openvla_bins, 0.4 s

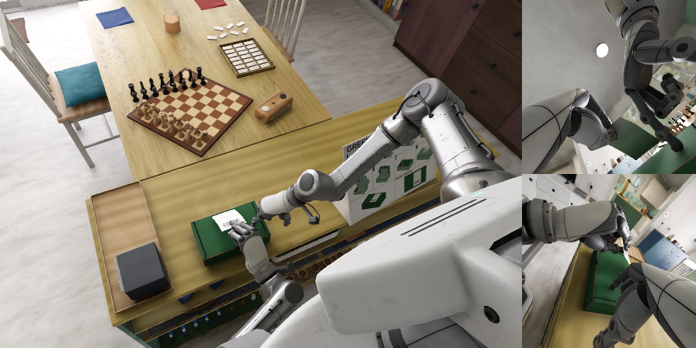R 28 160 1060, -6 58 81, -100 -1 -6, 59, tips 10 -1 134, 16 103 136, 7 47 80, -11 43 72. L -81 152 980, -67 -39 63, 7 81 58, 0, tips 18 -46 134, 18 -57 135, 7 -48 68, -11 -46 61. Base. Camera 1779, 6 -57 -82

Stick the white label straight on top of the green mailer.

128 128 128 128 128 128 148 128 128 128 128 128 128 128 128 128 128 128 128 128 129 131 134 129 132 0 128 128 128 128 128 128 128 128 128 128 128 128 128 128 128
